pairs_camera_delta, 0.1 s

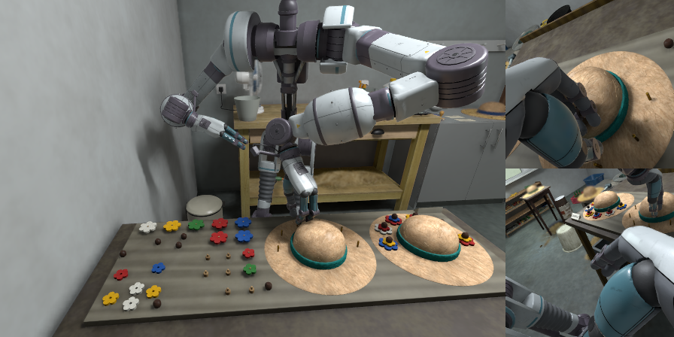R -83 -126 1098, 58 34 74, 65 35 -67, 119, tips 21 -14 152, 30 130 154, 6 130 155. L 135 138 790, 2 91 42, -53 -34 77, 15, tips 21 -40 153, 34 -76 154, 9 -73 152. Base. Camera 541, -1 -91 -41

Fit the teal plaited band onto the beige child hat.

R: position x=+0 y=+0 z=-1 thumb thumb_x=+0 thumb_y=+0 thumb_z=+0 | L: position x=+2 y=-9 z=-7 rotation rx=+0.1 ry=-0.1 rz=+0.1 grip=+5 thumb thumb_x=+0 thumb_y=+1 thumb_z=+0 index index_x=+0 index_y=-1 index_z=+0 middle middle_x=+0 middle_y=-10 middle_z=+3 | base forward=+0 left=+0 turn_left=+0.0
